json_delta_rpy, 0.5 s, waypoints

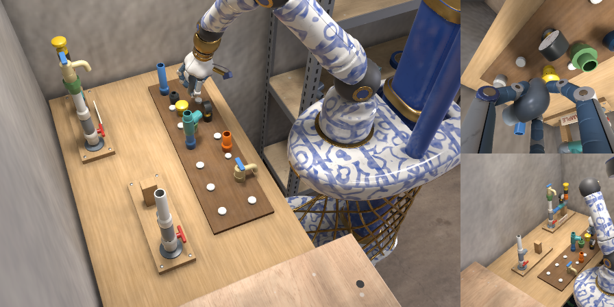R 367 -366 114, 19 -21 -96, 95 29 13, 25, tips 0 -21 145, 19 12 145, -16 9 144. Base. Camera 681 648 1091, -25 -58 -78, -91 40 0

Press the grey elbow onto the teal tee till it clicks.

{"arm": {"position": {"x": 41.8, "y": 72.6, "z": 68.3}, "rotation": {"roll": 10.3, "pitch": -5.4, "yaw": -31.5}, "grip": 0.07, "thumb": {"thumb_x": 0.0, "thumb_y": 32.9, "thumb_z": -22.0}, "index": {"index_x": -38.9, "index_y": -25.1, "index_z": -36.0}, "middle": {"middle_x": 36.0, "middle_y": -20.0, "middle_z": -31.0}}, "base": {"forward": 0.1, "left": 0.0, "turn_left": 0.0}}
